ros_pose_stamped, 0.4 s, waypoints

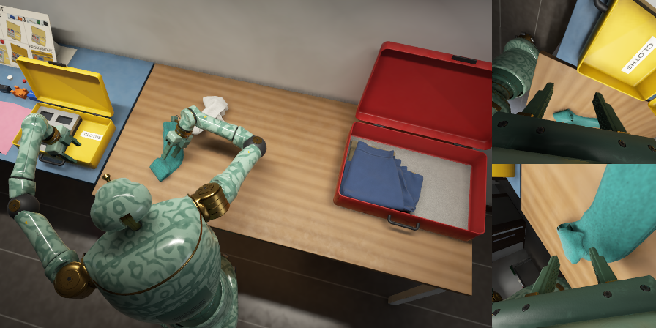R 478 -216 65, -12 70 -70, 12 -69 -71, 50. L 635 103 170, -15 -22 -96, 82 -57 0, 66. Base. Camera -325 -123 1457, 38 -22 -90, -54 -84 -2
right_pose: {position: {x: 0.4783, y: -0.2157, z: 0.0652}, orientation: {x: -0.920, y: -0.079, z: 0.031, w: 0.384}}
right_gripper: {position: 0.0500}
left_pose: {position: {x: 0.6349, y: 0.1025, z: 0.1704}, orientation: {x: 0.879, y: 0.458, z: -0.117, w: 0.063}}
left_gripper: {position: 0.0661}
base: {forward: 0.0000, left: 0.0000, turn_left: 0.000}

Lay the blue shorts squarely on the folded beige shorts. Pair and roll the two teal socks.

right_pose: {position: {x: 0.4773, y: -0.2062, z: 0.0840}, orientation: {x: -0.961, y: -0.084, z: 0.022, w: 0.262}}
right_gripper: {position: 0.0498}
left_pose: {position: {x: 0.6350, y: 0.1025, z: 0.1702}, orientation: {x: 0.879, y: 0.458, z: -0.117, w: 0.063}}
